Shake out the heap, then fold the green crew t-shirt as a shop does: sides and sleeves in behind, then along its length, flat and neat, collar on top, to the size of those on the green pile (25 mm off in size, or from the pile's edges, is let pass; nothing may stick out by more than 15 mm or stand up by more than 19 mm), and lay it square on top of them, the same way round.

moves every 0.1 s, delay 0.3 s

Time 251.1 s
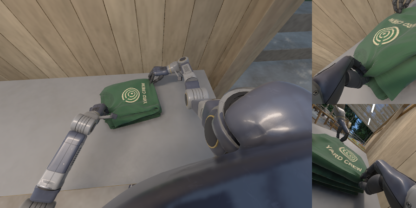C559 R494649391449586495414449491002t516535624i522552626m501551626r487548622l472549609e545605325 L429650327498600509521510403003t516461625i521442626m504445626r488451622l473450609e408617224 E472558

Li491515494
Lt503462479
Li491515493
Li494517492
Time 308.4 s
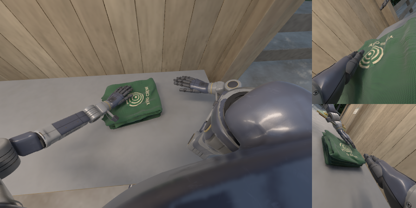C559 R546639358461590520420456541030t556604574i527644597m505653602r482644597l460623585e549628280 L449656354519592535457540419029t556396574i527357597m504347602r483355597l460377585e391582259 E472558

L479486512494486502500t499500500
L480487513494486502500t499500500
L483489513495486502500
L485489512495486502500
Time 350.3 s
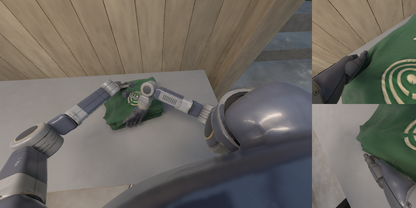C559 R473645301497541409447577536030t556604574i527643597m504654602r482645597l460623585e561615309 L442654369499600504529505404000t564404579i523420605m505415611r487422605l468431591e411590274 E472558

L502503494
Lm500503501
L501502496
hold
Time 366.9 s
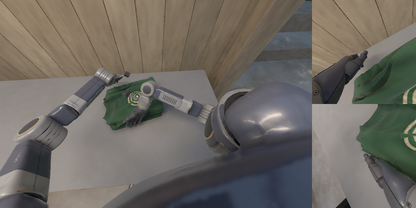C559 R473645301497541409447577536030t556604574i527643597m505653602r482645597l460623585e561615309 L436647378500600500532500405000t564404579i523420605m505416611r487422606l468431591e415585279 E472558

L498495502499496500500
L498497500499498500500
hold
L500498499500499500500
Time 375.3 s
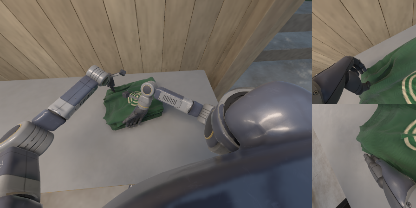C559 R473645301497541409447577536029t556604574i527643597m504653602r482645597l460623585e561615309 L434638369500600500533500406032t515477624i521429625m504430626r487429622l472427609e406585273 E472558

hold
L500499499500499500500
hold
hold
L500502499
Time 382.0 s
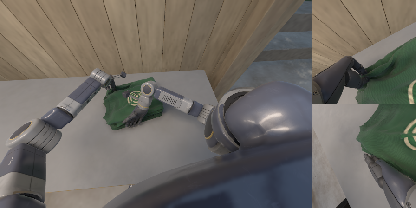C559 R473645301497541409447577536029t556604574i527643597m504653602r482645597l460623585e561615309 L432646374500600500534500406000t517462625i522447626m507449626r487453621l472451610e410586276 E472558

L496500505
L497500504
L498500502
hold
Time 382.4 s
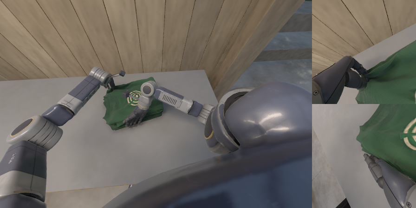C559 R473645301497541409447577536029t556604574i527643597m504653602r482645597l460623585e561615309 L430646377500600500534500406000t517462625i522447626m507449626r487453621l472451610e412584278 E472558

hold
L500499499
hold
hold
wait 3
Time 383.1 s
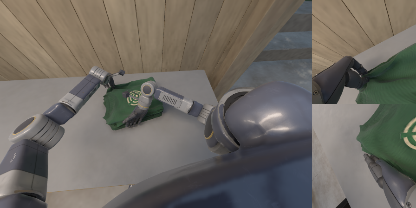C559 R473645301497541409447577536029t556604574i527643597m504653602r482645597l460623585e561615309 L429646378500600500534500406000t517462625i522447626m507449626r487453621l472451610e413584279 E472558

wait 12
L500500498
L499501497
L499502497
L499502496
hold
L499501497
L500501498500500499500
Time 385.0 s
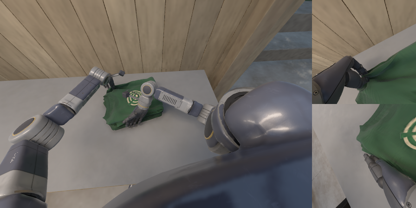C559 R473645301497541409447577536029t556604574i527643597m504653602r482645597l460623585e561615309 L429647378500600500534500406000t517462625i522447626m507449626r487453621l472451610e413584278 E472558

hold
hold
hold
hold
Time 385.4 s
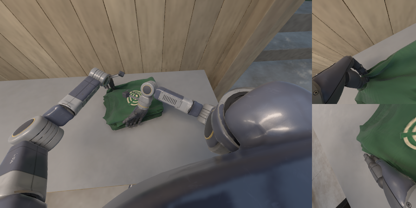C559 R473645301497541409447577536029t556604574i527643597m504653602r482645597l460623585e561615309 L429648377500600500534500406000t517462625i522447626m507449626r487453621l472451610e412585278 E472558

Lt503465482i498519491m498510494r500498501l499498500
Lt500485493i499504497m498499498r499488501l498491501
Lt499508499i500487500m498482501r500479501l499479501
Lt499518500i501482500m499478501r499476501l501477500
Lt499521501i500481499m499482499r501487499l502485499
Lt499512500i500490499m499493498r501494499
Lt500503500i500498500m500499499
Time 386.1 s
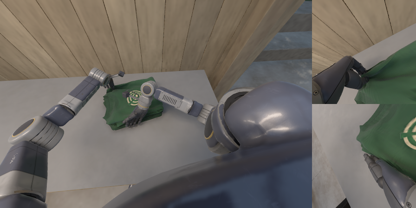C559 R473645301497541409447577536029t556604574i527643597m504653602r482645597l460623585e561615309 L429648377501600500534500406003t516461623i521444626m505443626r487442622l470441611e412585278 E472558

Lm500501500
Li500501500
hold
hold
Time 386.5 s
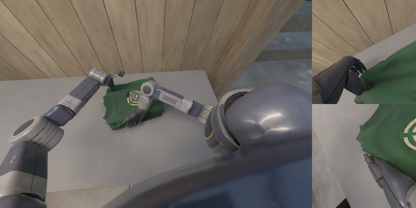C559 R473645301497541409447577536029t556604574i527643597m504653602r482645597l460623585e562615309 L429648377501600500534500406038t515479624i521427625m504427625r488428622l472426610e412585278 E472558

hold
L500499499
L499499500
L498498503
L498498505500499501500
L498497506
L497497507
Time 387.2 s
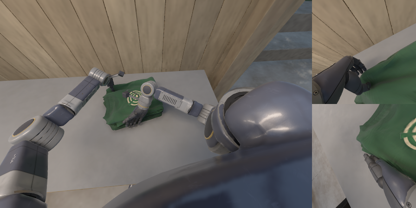C559 R473645301497541409447577536029t556604574i527643597m504653602r482645597l460623585e562615309 L429648378501600500534500406037t515479624i521428625m504427625r488427622l472426610e412585278 E472558

L496496508
L496495508
L497494507
L498494505
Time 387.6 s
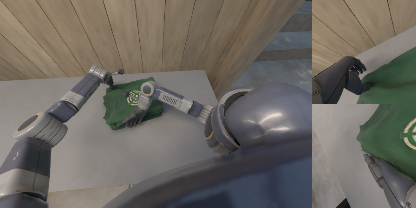C559 R473645301497541409447577536029t556604574i527643597m504653602r482645597l460623585e561615308 L427647381500600499535500406037t515479624i521428625m504427625r488427622l472426610e415584280 E472558

L499493503
L499492501501498500500
L500490500
L501489500500498500500
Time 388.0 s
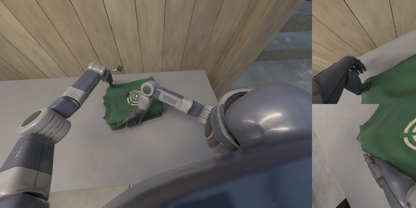C559 R473645301497541409447577536029t556604574i527643597m504653602r482645597l460623585e561615308 L426645384500600500534500406037t515479624i521428625m504427625r488427622l472426610e418581283 E472558

L501490500500498500500
L501490500500498500500
L501491499
L502493498
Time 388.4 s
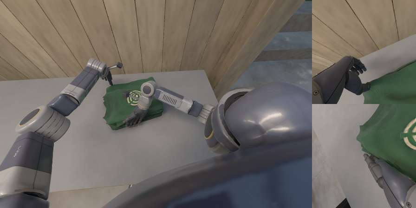C559 R474645301497541409447577536029t556604574i527643597m504653602r482645597l460623585e562615309 L426641385500600500537500407037t515479624i521428625m504427625r488427622l472426610e419580284 E472558

L501495498500499500500
hold
hold
hold
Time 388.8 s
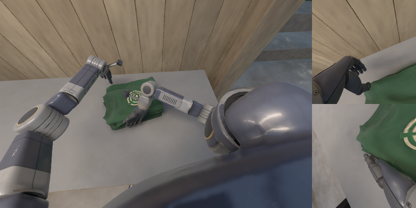C559 R473645301497541409447577536029t556604574i527643597m504653602r482645597l460623585e561615308 L427637386500600500539500408037t515479624i521428625m504427625r488427622l472426610e418578284 E472558

hold
hold
L500500498
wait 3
Lt504498500i500496500
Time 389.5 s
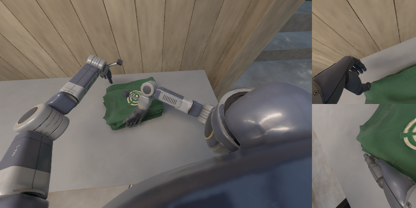C559 R473645301497541409447577536029t556604574i527643597m504653602r482645597l460623585e561615308 L427637386500600500539500408037t515479624i521428625m504427625r488427622l472426610e419578284 E472558

L500499498t529484498i501481500m500487503r499495501l500499500
Lt548463485i503454491m500465502r498476501l497489499
Lt546446468i505445480m500435487r497457495l493476494
Lt518439457i504457477m501439477r496445483l490464484
Lt494453464i503475481m501461477r497459480l492466479
Lt486472479i501488489m500485487l496480486
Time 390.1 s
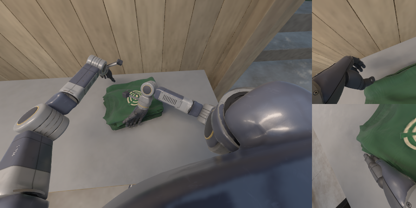C559 R473645301497541409447577536029t556604574i527643597m504653602r482645597l460623585e561615308 L427637386500600500539500408041t545464622i522405625m504411629r487419623l472422610e418578284 E472558

Lt492490492i500498498m500496496r500493494
Lt497499500i499517510m500509507r501502501
Lt500502503i497541514m500533516r502520510l501509506
Lt504504503i497549505m500551510r503543510l504528510
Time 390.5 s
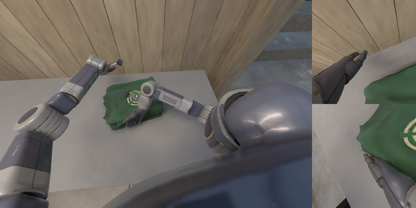C559 R473645301497541409447577536029t556604574i527643597m504653602r482645597l460623585e561615308 L427637386500600500539500408031t562400576i526359599m504350605r483363605l462382590e418578284 E472558

Lt504505503i498538495m500550499r503548500l506541504
Lt503504503i500519494r502537492l505536495
Lt501502502i500508497l502521493
Lt502501501i500503498m500505497
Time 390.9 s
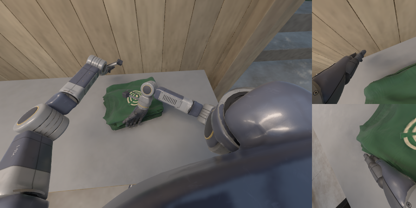C559 R473645301497541409447577536029t556604574i527643597m504653602r482645597l460623585e561615308 L427637386500600500539500408000t561400577i524399612m504384619r485385614l463393597e418578284 E472558

Lt501502500l501503499
R500500498501500501500 L500500498500501500500l501501499
R500500497 L501500498500502500500
R501500494502500500500 L501501497501502500500t501500500
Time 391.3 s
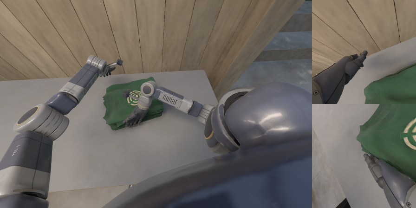C559 R473645301497541409447577536029t556604574i527643597m504653602r482645597l460623585e561615308 L427637386500600500539500408000t564404580i523419606m504414613r487421606l467430592e418578284 E472558

R501500492503500500500 L501502497501503500500
R500501491504501501500 L501504496501505500500
R500501491505501501500 L501504496501506500500
R500501490505500501500 L501506496501506500500
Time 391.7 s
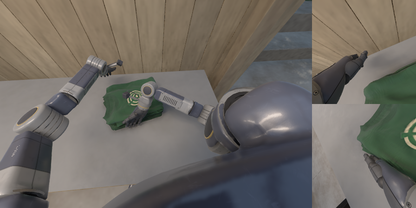C559 R474645300497542409446576537029t556604574i527643597m504653602r482645597l460623585e562615307 L427638385500600500537500407000t564405580i523419605m504415611r487422606l468431591e418579284 E472558

R500502490505500501500e504501495 L502508497501506500500
R500502491505501501500e505501495 L501509496500506500500
R500501492505501501500 L501509496501506500500
R499502493504500501500 L501510496501506500500e498503498
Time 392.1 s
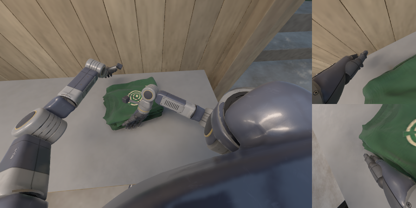C559 R474646297496548413445572543029t556604574i527643597m504653602r482645597l460623585e563617304 L427640384500600501529501404000t565404580i523419605m504415611r487422606l468431591e416581282 E472558

R498503493504500501500 L501510497501506500500
R497503493505500501500 L500510497501506501500
R497503493505500501500 L501511496501506500500
R496503493505500502500 L501512496501506500500
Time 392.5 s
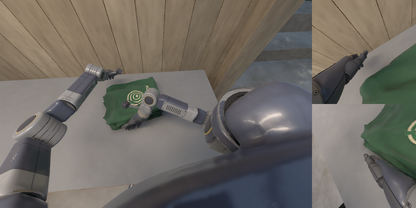C559 R473647294494554416445568548029t556604574i527643597m504653602r482645597l460623585e565618301 L428645383500600502520502402000t565404580i523419605m504415611r487422606l468431591e415583280 E472558

R496503493505500501500 L501513496501505500500
R495503494505500501500 L501515496500503500500
R494503495505500501500 L501518497
R495502495505500501500 L501518497
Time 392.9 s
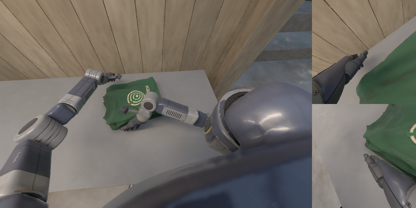C559 R472649292493560420443563553029t556604574i527643597m504653602r482645597l460623585e566619299 L428650383499600504511504401000t565404580i523419605m504415611r487422606l468431591e415586279 E472558

R494501496505500501500 L502514496
R494500499504500501500 L502509493
R494500502 L503504489
R495500504 L503500488
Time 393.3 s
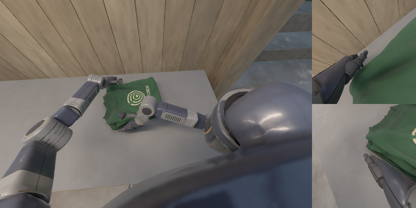C559 R469650290492566425443558557029t556604574i527643597m504653602r482645597l460623585e565619299 L429658382500600503508503400000t565404580i523419605m504415611r487422606l468431591e417589279 E472558

R496500504 L503500489
R498500503 L502499492
L502499495i500501500
hold
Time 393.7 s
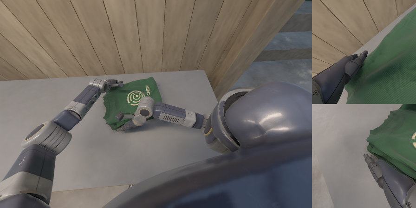C559 R467651291492568427442556559029t556604574i527643597m504653602r482645597l460623585e563619300 L430661378499600504508504400000t565404580i523419605m504415611r487422606l468431591e415591276 E472558

Li500502500
hold
R500499499
Li500502500
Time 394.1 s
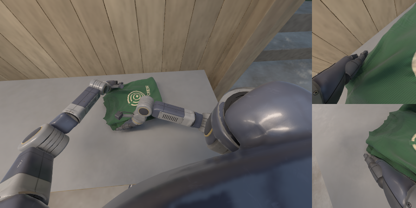C559 R466651292492568427442556559029t556604574i527643597m504653602r482645597l460623585e562619300 L430661377500600503508504400000t565404580i523418605m504415611r487422606l468431591e414592274 E472558

hold
Li500502500
R500500500
R500500501
R499500501
R498500502
R498499502
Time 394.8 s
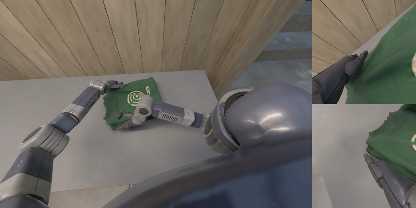C559 R466651292491568427442556559029t556604574i527643597m504653602r482645597l460623585e562619300 L430661377500600503508503400000t565404580i523419605m504415611r487422606l468431591e414592274 E472558

R499499502501501500500
R499500503m501501499
R498500503m501502497 Li501502500
R498499503m501503496r500499501
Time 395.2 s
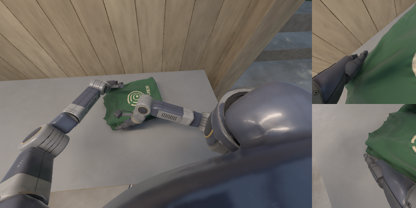C559 R465650293492568427442556559029t556604574i527643597m504652603r482645597l460623585e561619301 L430661377500600503508503400000t565404580i523420605m504415611r487422606l468431591e414592274 E472558

R499499503m500504496r500499502
R499500502m500505495 Li500501500
hold
R500499501r500502498
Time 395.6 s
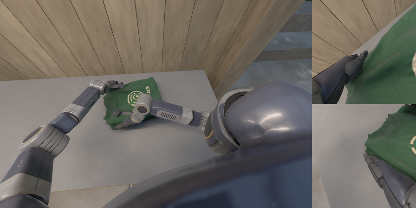C559 R464651294491568428443556560028t556604574i527643597m505650605r482644598l460623585e560619302 L430661377500600503508503400000t565404580i524420605m504415611r487422606l468431591e414592274 E472558

R500499501
Li499501500
Rm499504495
Rm499504494r500502498
hold
Rm499505494r499502497
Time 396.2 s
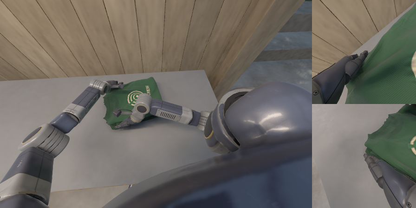C559 R464651295491568428442556560029t556604574i527643597m505652604r483644599l460623585e560619303 L430661377500600503508503400000t565404580i523420605m504415611r487422606l468431591e414592274 E472558

Rm499504495
Rr500500499 Li500502499
Rm499504495
Rm499504496r500500501
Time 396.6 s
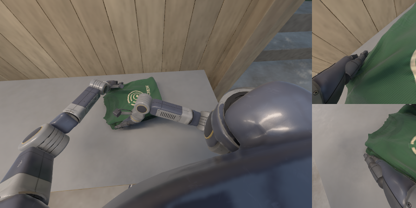C559 R464650295491568428442556560029t556604574i527643597m504653602r482646597l460623585e560619303 L430661377500600503508503400000t565404580i523419605m504415611r487422606l468431591e414592274 E472558

hold
Rm499504495r500499501
Rm500504494 Li501501500
Rr500500499
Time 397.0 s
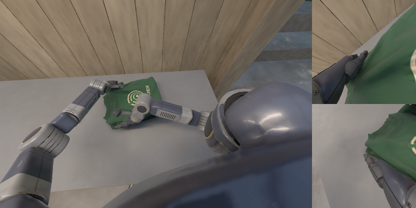C559 R464651295491568428442556560030t556604574i527643597m504654602r482646597l460623585e560619303 L430661377500600503508503400000t565404580i523420605m504415611r487422606l468431591e414592274 E472558

Rm499504495r500500499
Rm499503496
hold
Rm499503495
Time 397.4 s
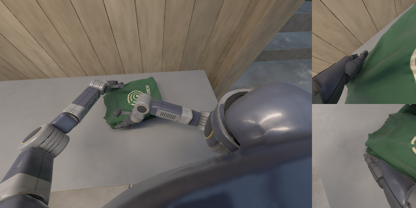C559 R464651295491568428442556560030t556604574i527643597m505654601r483645597l460623585e560619303 L430661377500600503508503400000t565404580i524419605m504415611r487422606l468431591e414592274 E472558

Rm499503496
Li499502499
Rm499502497
R501499499
R504497492 Li500502500
R507495485m499502498
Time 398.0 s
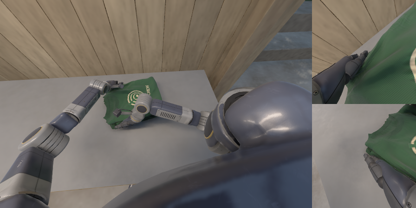C559 R464651295491569428442556560030t556604574i527643597m504654601r483644597l460623585e560619303 L430661377500600503508503400000t565404580i523419605m504415611r487422606l468431591e414592274 E472558

R508496481505499501500m500499501
R508498481509498502500m501498503 L500499498
R507499484513498503500m501498503
R506500487516497503500
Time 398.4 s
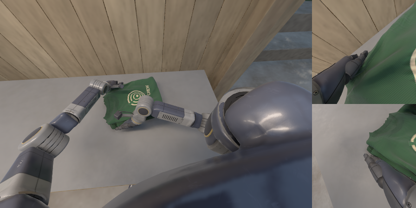C559 R466649291491569429442555561031t556604574i527643597m504656598r483644597l460623585e561620300 L430661376500600503508503400000t565404580i523420604m504415611r487422606l468431591e414592274 E472558

R505501490517496503500
R504501492517497504500
R503502495517497504500
R503504496517496504500 Li501500501
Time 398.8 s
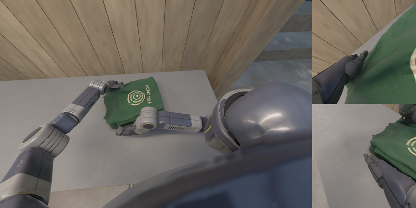C559 R469650286490583445438538568030t556604574i527643597m504654602r483644597l460623585e566619298 L430661377500600503508503400000t565404580i523420605m504415611r487422606l468431591e414592274 E472558

R502505497517496503500
R502506499517497503500
R502506500515497504500
R501506501513497503500
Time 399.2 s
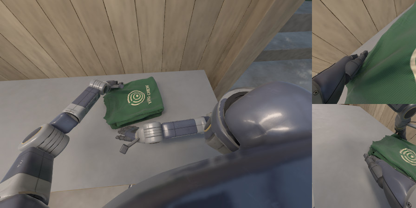C559 R470652285487594467432516572030t556604574i527643597m504653602r483644597l460623585e569616302 L430661377500600503508503400000t565404580i523420605m504415611r487422606l468431591e414592274 E472558

R501505502511498502500e498497507 Li499500500
R500503501507499502500e497497509
R500502501503500501500
R500500500501500500500
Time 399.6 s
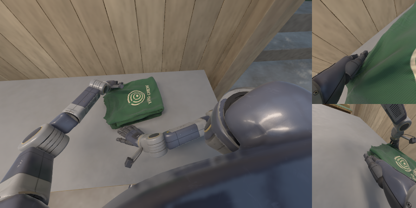C559 R470654286483598488429497570030t556604574i527643597m504653602r483644597l460623585e570614305 L430661377500600503508504400000t565404580i524420605m504415611r487422606l468431591e414592274 E472558

Li500500499
hold
hold
hold
R501501499
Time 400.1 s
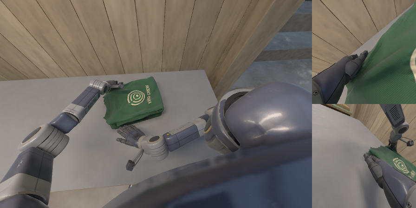C559 R470655287482598492428493569030t556604574i527643597m504653602r483644597l460623585e569613307 L430661377500600503508503400000t565404580i523420604m504415611r487422606l468431591e414592274 E472558

hold
hold
Li501500501
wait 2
R500501500
R500502502
R499503503 Li499501500
R499504504
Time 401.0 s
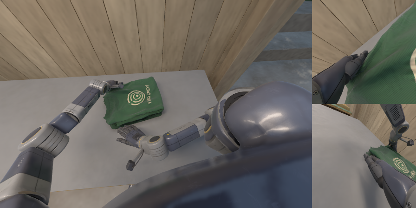C559 R470655287482598492428493569030t556604574i527643597m504653602r483644597l460623585e569613307 L430660377500600503508503400000t565404580i524419605m504415611r487422606l468431591e414592274 E472558

R498504505500500499500
R498502506
R497500505 Li500500499
R498500506
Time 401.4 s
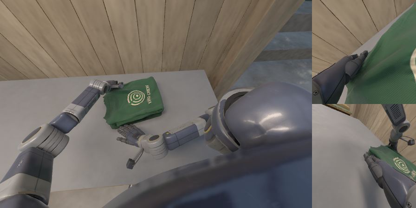C559 R470656289482598492428493569030t556604574i527643597m504653602r483644597l460623585e570612308 L430660377500600503508503400000t565404580i523420605m504415611r487422606l468431591e414592274 E472558

R498500507
R498500508
R497499507
R497497507
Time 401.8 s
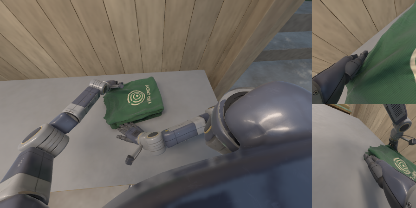C559 R469657292483598492428493569030t556604574i527643597m504653602r483644597l460623585e570612308 L430660377500600503508503400000t565404580i523420605m504415611r487422606l468431591e414592274 E472558

R498498507
R498499506 Li500500501
R498499506
R498499505
